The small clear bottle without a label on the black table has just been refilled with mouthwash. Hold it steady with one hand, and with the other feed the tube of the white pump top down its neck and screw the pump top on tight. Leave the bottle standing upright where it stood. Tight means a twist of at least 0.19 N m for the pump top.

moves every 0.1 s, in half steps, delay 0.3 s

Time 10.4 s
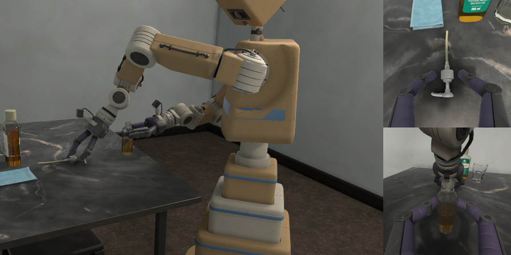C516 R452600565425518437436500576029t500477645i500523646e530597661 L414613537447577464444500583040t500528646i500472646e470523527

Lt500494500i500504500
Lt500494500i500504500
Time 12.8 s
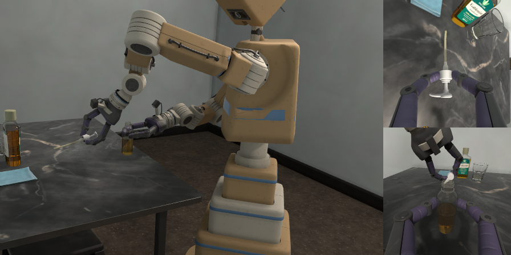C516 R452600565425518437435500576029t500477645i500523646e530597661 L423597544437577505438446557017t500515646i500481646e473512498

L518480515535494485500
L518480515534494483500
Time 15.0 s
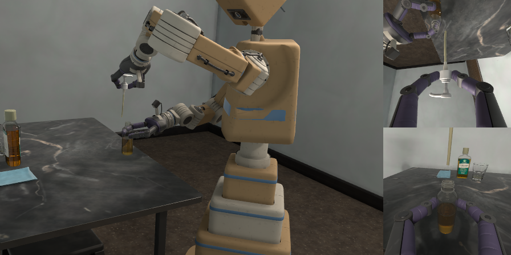C516 R452600565425518437435500576029t500477645i500523646e530597661 L449558562459566563414496449017t500515646i500481646e493512466

L504498503502500499500
hold
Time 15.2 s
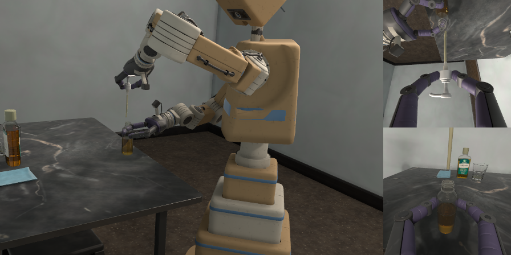C516 R452600565425518437435500576029t500477645i500523646e530597661 L451558564459564564415499447017t500515646i500481646e492512466

hold
hold
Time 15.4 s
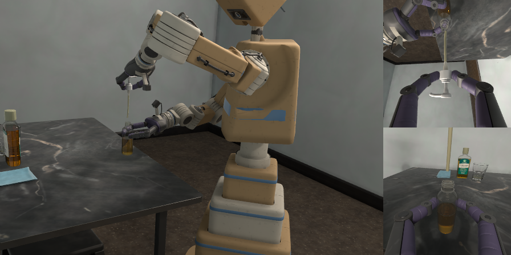C516 R452600565425518437436500576029t500477645i500523646e530597661 L452559564459564565415500447017t500515646i500481646e493512465

hold
hold
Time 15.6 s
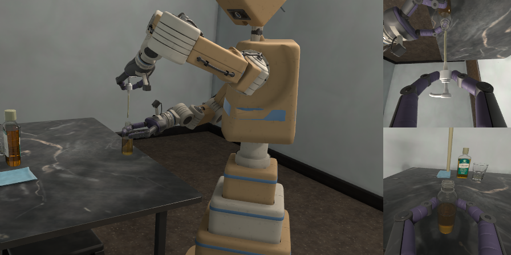C516 R452600565425518437436500576029t500477645i500523646e530597661 L452559564459564565415500447017t500515646i500481646e493513465

L502498503
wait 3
L503502501
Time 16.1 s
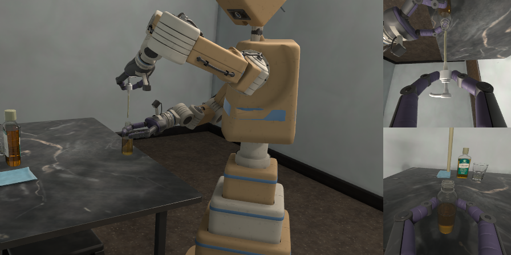C516 R452600565425518437436500576029t500477645i500523646e530597661 L452559564459564565415500447017t500515646i500481646e492513465

L503508501
L504520500
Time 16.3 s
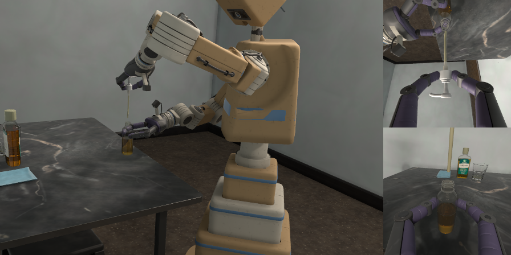C516 R452600565425518437436500576029t500477645i500523646e530597661 L452559564459564565415500447017t500515646i500481646e492513465

L504532500
L503548501e493520499
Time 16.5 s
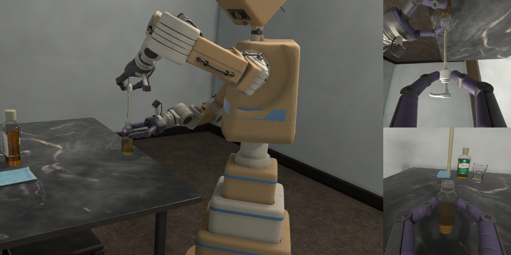C516 R452600565425518437436500576029t500477645i500523646e530597661 L452560564459564565415500447017t500515646i500481646e492513465

L502560499
L502568499
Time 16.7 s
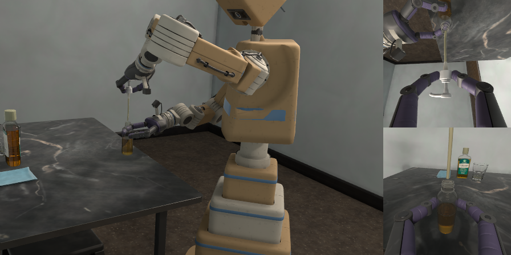C516 R452600565425518437436500576029t500477645i500523646e530597661 L452563564459564565415500447017t500515646i500481646e492514465

L502566499
L503550501
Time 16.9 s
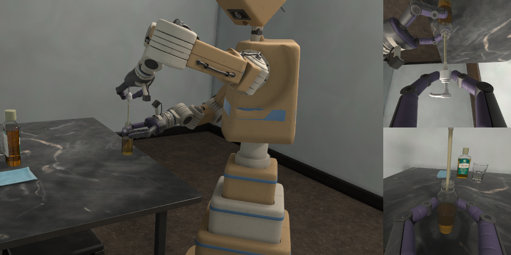C516 R452600565425518437436500576029t500477645i500523646e530597661 L452568564459564565415500447017t500515646i500481646e491516465

L503528501
L503512501
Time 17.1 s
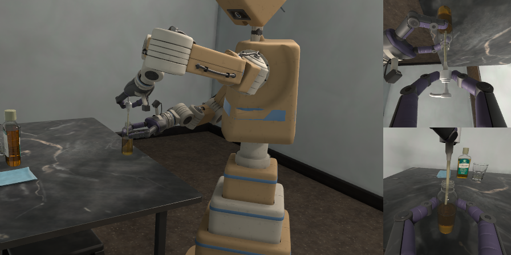C516 R452600565425518437436500576029t500477645i500523646e530597661 L452576564459564565415500447017t500515646i500481646e490520465

hold
hold
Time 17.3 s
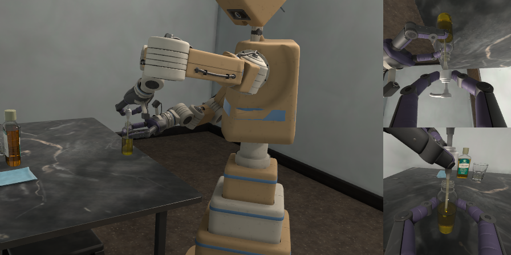C516 R452600565425518437435500576029t500477645i500523646e530597661 L452581563459564565415500447017t500515646i500481646e489524465

hold
L501504502
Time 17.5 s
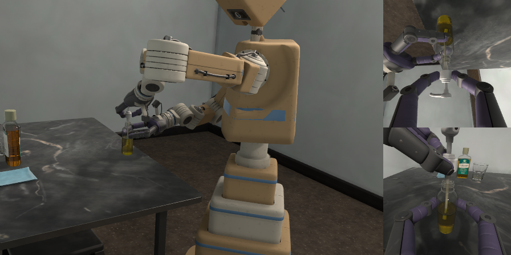C516 R452600565425518437436500576029t500477645i500523646e530597661 L452582563459564565415500447017t500515646i500481646e489525464

L501510502
L502512503
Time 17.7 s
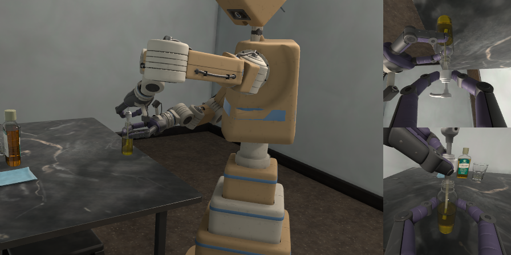C516 R452600565425518437436500576029t500477645i500523646e530597661 L452582563459564565415500447017t500515646i500481646e489525464

L504510503
L503512501
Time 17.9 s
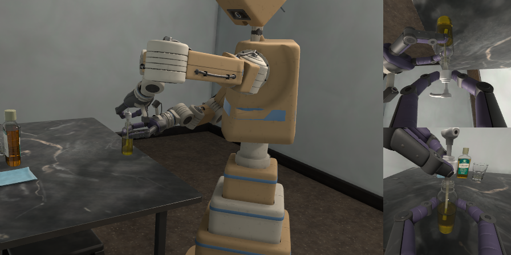C516 R452600565425518437436500576029t500477645i500523646e530597661 L452583563459564565415500447017t500515646i500481646e489526464

L503510501
L503510501
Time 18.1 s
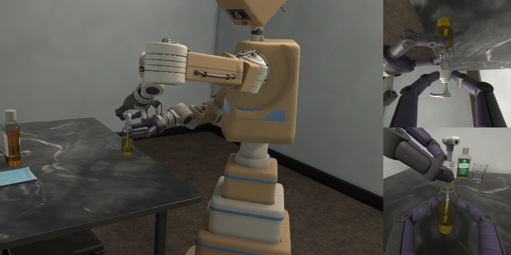C516 R452600565425518437436500576029t500477645i500523646e530597661 L452585564459564565415500447017t500515646i500481646e489527465

L503512501
Rt500526488i500463482
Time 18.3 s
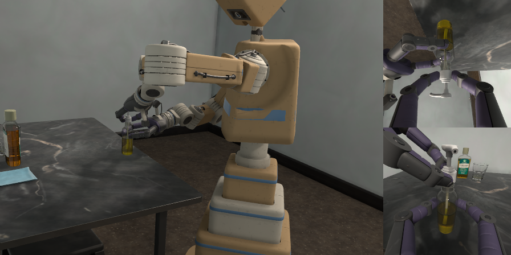C516 R452600565425518437436500576029t500477645i500523646e530597661 L452586564459564565415500447017t500515646i500481646e489528465

hold
L503498501
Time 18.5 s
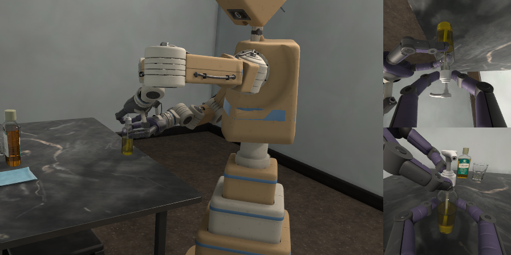C516 R452600565425518437436500576029t500477645i500523646e530597661 L452588563459564565415500447017t500515646i500481646e488529464

hold
Lt500488495i500518493
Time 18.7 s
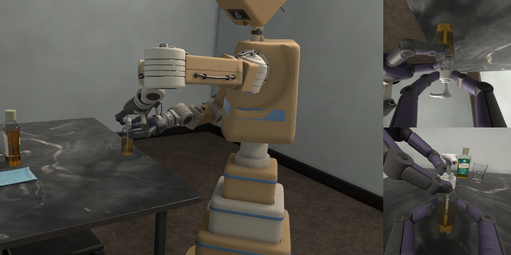C516 R452600565425518437435500576029t500477645i500523646e530597661 L452588564459564565415500447017t500515646i500481646e488529464

Lt500496498i500506498
Lt500501500i500499500
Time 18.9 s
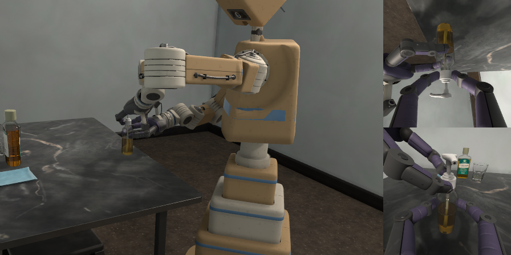C516 R452600565425518437435500576029t500477645i500523646e530597661 L452588563459564565415500447017t500515646i500481646e488529464

Lt500503500i500497500
Lt500505500i500495500
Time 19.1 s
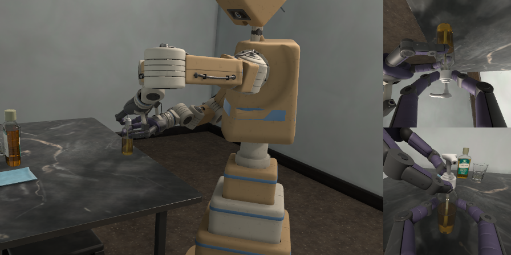C516 R452600565425518437435500576029t500477645i500523646e530597661 L452588563459564565415500447017t500515646i500481646e488529464

Lt500517500i500487500
Lt500515500
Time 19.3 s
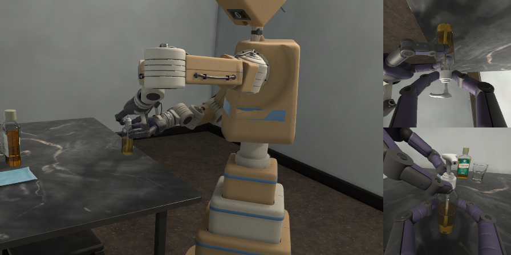C516 R452600565425518437435500576029t500477645i500523646e530597661 L452588563459564565415500447020t500516646i500479646e488529464

Lt500510500i500494500
L502498503498500501500
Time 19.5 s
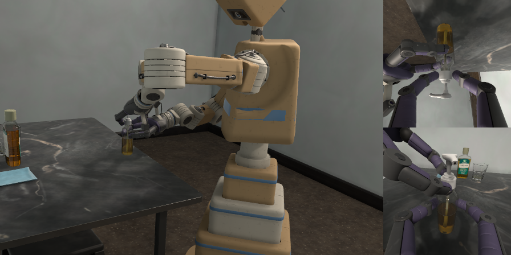C516 R452600565425518437436500576029t500477645i500523646e530597661 L452589563459564565415500447026t500519646i500477646e488529464

hold
hold
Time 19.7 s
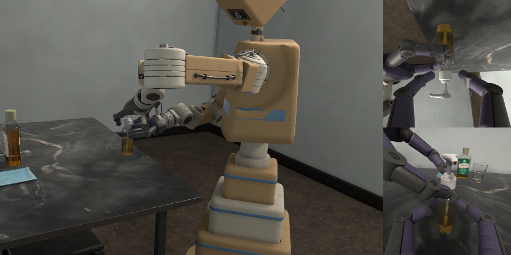C516 R452600565425518437436500576029t500477645i500523646e530597661 L452589563459564565415500447046t500531646i500468646e488529464

L503496501495500496500
L502494503489500492500
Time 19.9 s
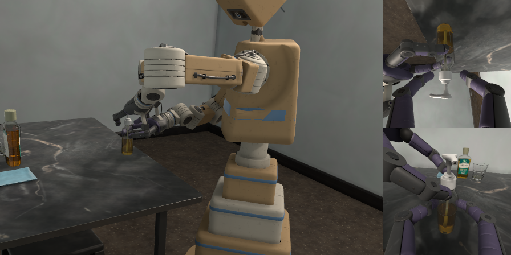C516 R452600565425518437436500576029t500477645i500523646e530597661 L452589564459564565415500447047t500532646i500468646e488529465

L501494506482500487500
L500494504475500484500e469442556
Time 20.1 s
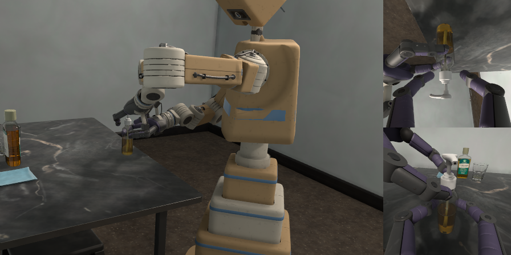C516 R452600565425518437436500576029t500477645i500523646e530597661 L452589564459565564415500447047t500532646i500468646e488529465

L500492504470500483500
L500492504467500482500
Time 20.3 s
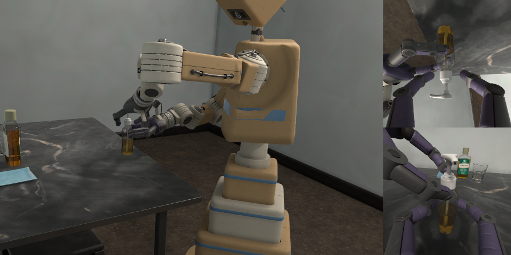C516 R452600565425518437436500576029t500477645i500523646e530597661 L452589564462569561415500447047t500532646i500468646e486527467

L501494506466500480500
L501494506466500480500
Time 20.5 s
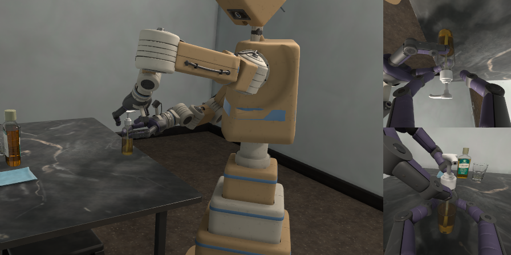C516 R452600565425518437436500576029t500477645i500523646e530597661 L452588564466577554415501447047t500532646i500468646e483521472

L501494506468500479500
L501494506468500479500
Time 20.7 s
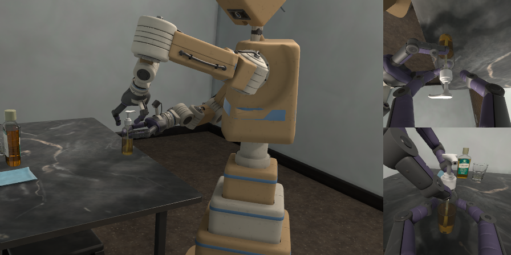C516 R452600565425518437436500576029t500477645i500523646e530597661 L452588564472585545415500447047t500532646i500468646e480515479

L498494505467500482500
L499494507467500482500
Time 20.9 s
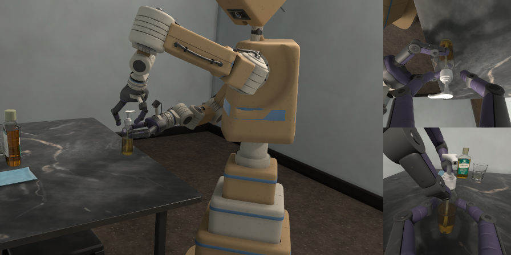C516 R452600565425518437436500576029t500477645i500523646e530597661 L452588564479592534415500447047t500532646i500468646e478510488

L501494506469500481500
L501496506471492482500
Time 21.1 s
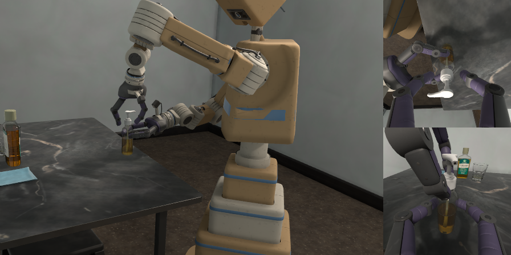C516 R452600565425518437436500576029t500477645i500523646e530597661 L452588564486596523415501447047t500532646i500468646e476506496

L502496503482458487500e505490566
L504498503493420495500
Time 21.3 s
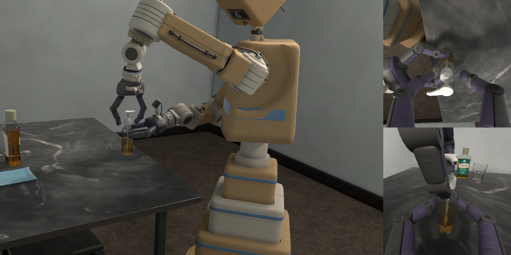C516 R452600565425518437436500576029t500477645i500523646e530597661 L452588565493599511415500447047t500532646i500468646e475504506

R503502501 L502498499498402501500e502496508
L502498499500400500500
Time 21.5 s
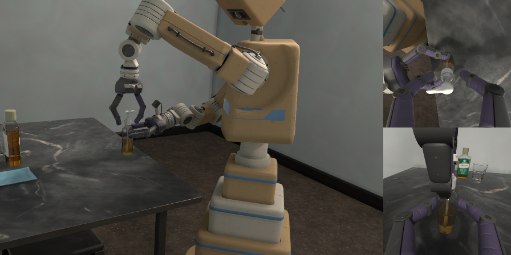C516 R452600565425518437436500576029t500477645i500523646e530597661 L452588565500600502419501442047t500532646i500468646e475503515

L503496501500400500500e500500504
L503498501500398500500e501500502
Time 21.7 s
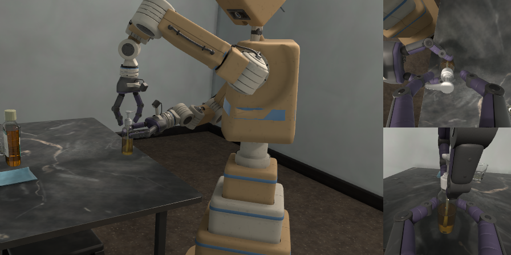C516 R452600565425518437436500576029t500477645i500523646e530597661 L452588565500600500443500418047t500532646i500468646e476502518

L503498501500400500500e502498503
L502498499500398500500
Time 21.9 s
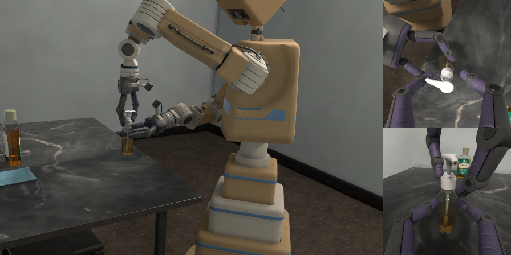C516 R452600565425518437436500576029t500477645i500523646e530597661 L452587565500600500477500403047t500532646i500468646e476502519

L502498499500398500500e498504501
L502498499500398500500e501498502
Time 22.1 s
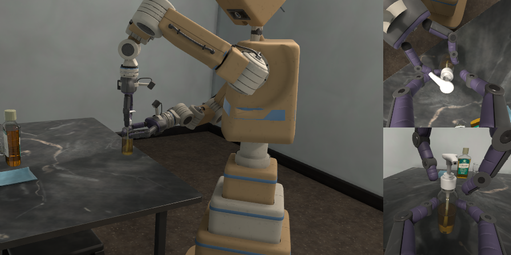C516 R452600565425518437436500576029t500477645i500523646e530597661 L452587565500600500514500401047t500532646i500468646e476502519

L503496501500400500500
L503496501500404500500
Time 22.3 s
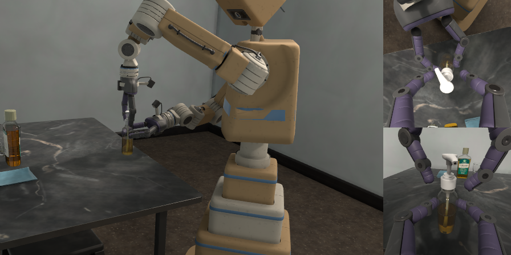C516 R452600565425518437436500576029t500477645i500523646e530597661 L452587565500600500550500413047t500532646i500468646e476502519

L502498499500440500500
hold
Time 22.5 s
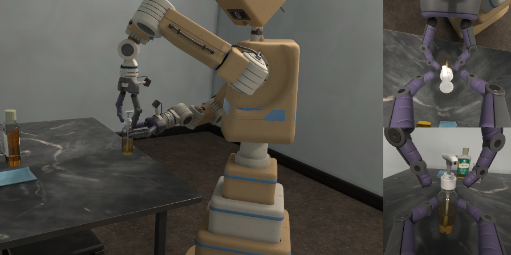C516 R452600565425518437436500576029t500477645i500523646e530597661 L452587565500600500578500437047t500532646i500468646e476501519

L503498501
hold
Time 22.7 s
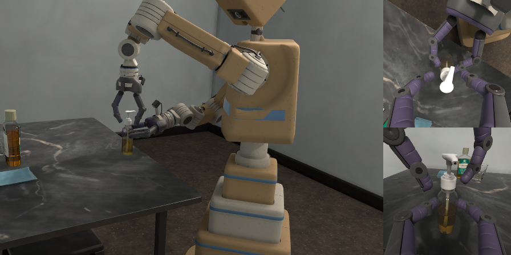C516 R452600565425518437436500576029t500477645i500523646e530597661 L452587565501600500594499465047t500532646i500468646e475503518

Lt500495500i500504500
hold
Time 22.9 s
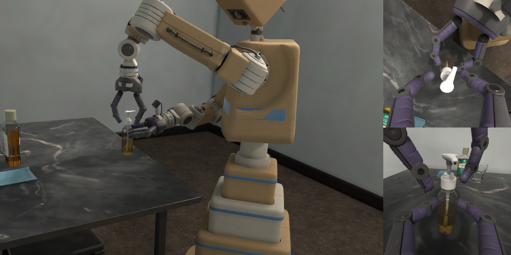C516 R452600565425518437436500576029t500477645i500523646e530597661 L452587565500600500595500469047t500532646i500468646e475504518

Lt500495500i500504500
Lt500495500i500504500
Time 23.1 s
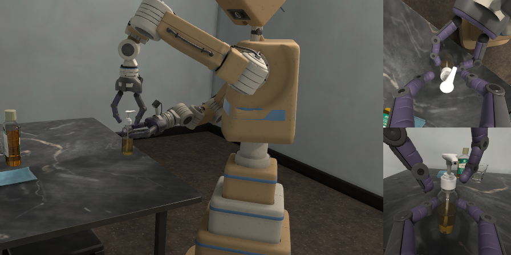C516 R452600565425518437436500576029t500477645i500523646e530597661 L452587565500600500595500469047t500532646i500469646e475504518

Lt500495500i500504500
Lt500495500i500504500
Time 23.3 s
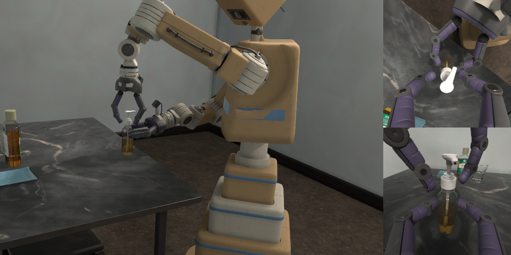C516 R452600565425518437436500576029t500477645i500523646e530597661 L452587565500600500595500469040t500528646i500471646e475504518

Lt500495500i500504500
Lt500495500i500504500
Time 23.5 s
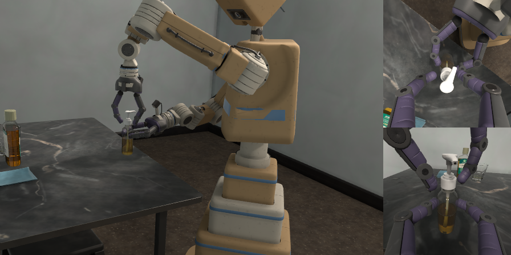C516 R452600565425518437436500576029t500477645i500523646e530597661 L452587565500600500595500468035t500525646i500473646e475504518

Lt500495500i500504500
Lt500495500i500504500
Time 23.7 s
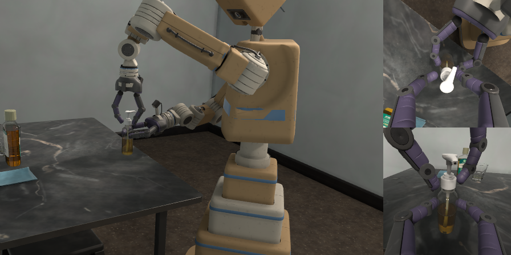C516 R452600565425518437436500576029t500477645i500523646e530597661 L452587565500600500595500468030t500522646i500476646e475504518

Lt500500499i500504501
Lt500501500i500504501
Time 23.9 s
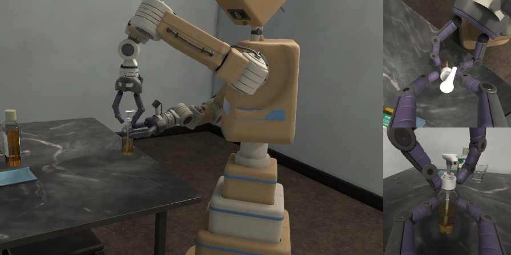C516 R452600565425518437436500576029t500477645i500523646e530597661 L452587565500600500595500468025t500519646i500478646e475504518

Lt500497499i500502499
Lt500491498i500508497
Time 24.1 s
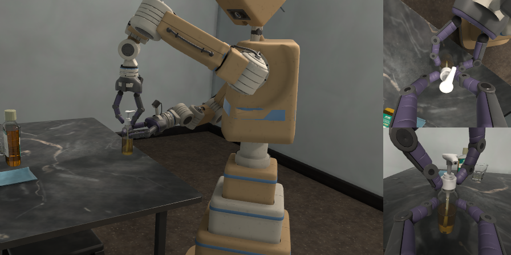C516 R452600565425518437436500576029t500477645i500523646e530597661 L452587565501600500595500468021t500517646i500480646e475504518

Lt500486495i500514494
Lt500486495i500516494
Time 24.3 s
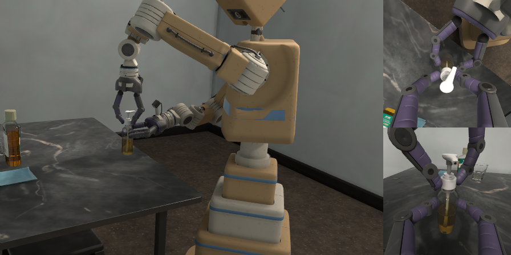C516 R452600565425518437436500576029t500477645i500523646e530597661 L452587565500600500595500468021t500519646i500481647e475504518

L503498501498506501500i500517493
L503498501498544501500e507488508
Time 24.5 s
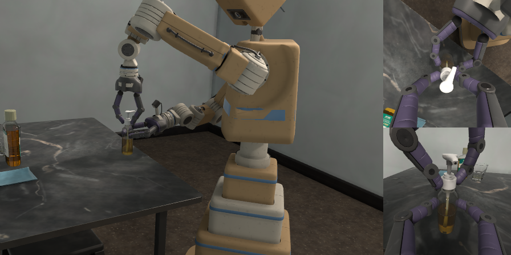C516 R452600565425518437436500576029t500477645i500523646e530597661 L452587565500600500595500468019t500517646i500481646e475504518

L503498501500586500500
L502498499500606500500
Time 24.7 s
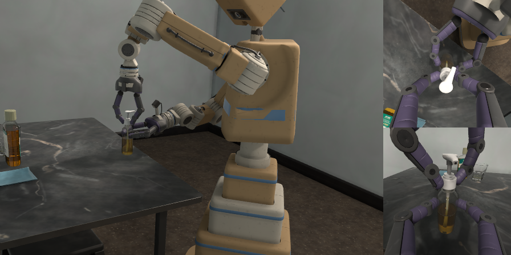C516 R452600565425518437436500576029t500477645i500523646e530597661 L452588565500600500595500468018t500516646i500481646e475504518

L502498499500608500500
L503496501500612500500e511482508
